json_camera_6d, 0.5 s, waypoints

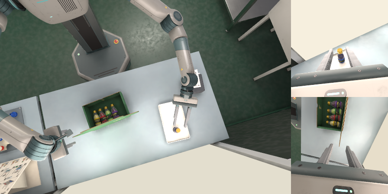R -370 201 853, -2 10 99, 37 92 -9, 50. L 196 155 986, -13 95 28, -99 -15 3, 50. Base. Camera 1132, 0 -15 -99
{"right": {"position": [-0.370, 0.201, 0.853], "rotation": [0.929, -0.366, 0.055, 0.370, 0.925, -0.087], "gripper": 0.050}, "left": {"position": [0.196, 0.155, 0.986], "rotation": [-0.068, 0.275, -0.959, -0.989, -0.146, 0.029], "gripper": 0.050}, "base": [0.000, 0.000, 0.000]}

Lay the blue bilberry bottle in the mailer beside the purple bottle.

{"right": {"position": [-0.370, 0.202, 0.853], "rotation": [0.929, -0.366, 0.055, 0.370, 0.925, -0.086], "gripper": 0.050}, "left": {"position": [0.191, 0.194, 1.015], "rotation": [-0.068, 0.276, -0.959, -0.989, -0.145, 0.029], "gripper": 0.050}, "base": [0.000, 0.000, 0.001]}
